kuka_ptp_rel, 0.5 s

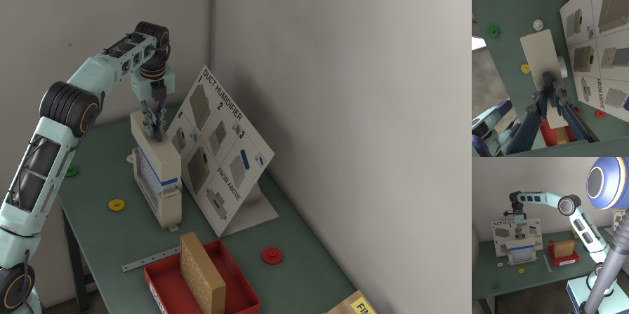R joints -33 42 10 61 -7 77 -48, 511 383 278, 0 1 -100, 100 0 0, 13. Torso joints 431. Base. Camera 20 -939 1507, 35 63 -69, 89 -45 5

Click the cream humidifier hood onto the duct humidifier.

PTP_REL {A1 0.24, A2 1.99, A3 -0.11, A4 5.31, A5 -0.47, A6 -7.25, A7 0.41}
GRIP(0.4)
